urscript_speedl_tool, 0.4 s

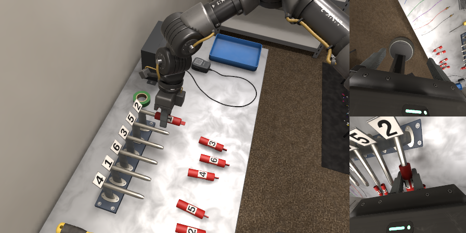R 8 698 488, -7 97 -24, 29 25 92, 23. L 166 377 -122, 0 100 0, -46 0 89, 110. Camera 795, 4 81 58, 100 -5 0

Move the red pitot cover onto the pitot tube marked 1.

speedl(in_tool([-0.089, -0.001, 0.003, 0.00, 0.00, 0.00]), a=5) # right
rq_move(228) # right
speedl(in_tool([0.000, 0.000, 0.000, 0.00, 0.00, 0.00]), a=5) # left
rq_move(0) # left
